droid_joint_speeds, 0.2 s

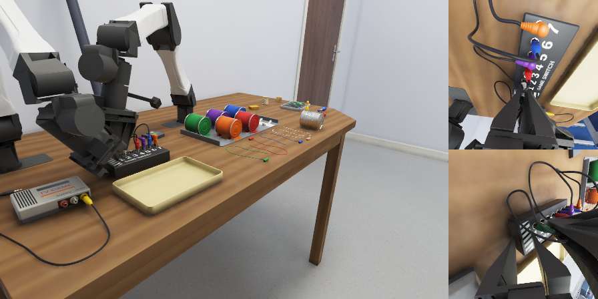R joints 11 4 131 35 53 15, 280 -145 30, 2 62 -79, 1 79 62, 34. L joints 62 36 71 60 82 -29, 265 -94 59, -2 -26 -97, 100 -3 -1, 10. Camera 878 -446 314, -59 72 -36, 77 64 3

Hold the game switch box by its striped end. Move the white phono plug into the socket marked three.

[0.00, 0.00, 0.00, 0.00, 0.00, 0.00, 0.59, 0.00, -0.01, -0.02, 0.03, -0.01, 0.00, 1.00]
